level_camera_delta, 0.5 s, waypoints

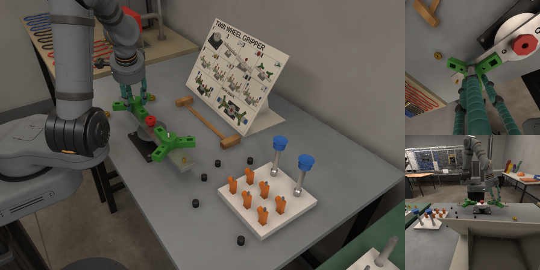R -236 570 896, -8 94 32, 55 31 -77, 46. Base. Camera 1523, 0 63 78, 100 0 0

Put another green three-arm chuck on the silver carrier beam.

R500500500500500501510
